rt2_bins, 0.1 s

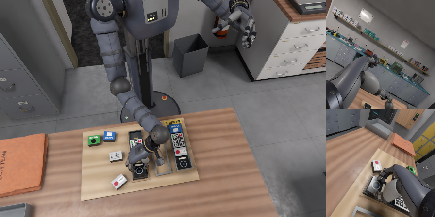R 569 -375 67, 18 -7 -98, -39 -92 0, 33, tips 15 22 125, 24 71 126, 7 70 126, -10 40 66, -21 39 60. L 498 50 553, 22 -95 -23, -96 -16 -24, 96, tips 15 12 123, 21 -106 124, 4 -106 125, -13 -107 122, -28 -104 102. Camera 871 -458 1011, -45 30 -84, 54 84 1

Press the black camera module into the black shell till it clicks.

0 128 128 128 131 136 128 181 128 131 127 128 126 128 128 126 127 128 128 128 128 128 127 128 128 128 128 128 128 0 128 128 128 128 128 128 128 128 128 128 128 128 128 128 128
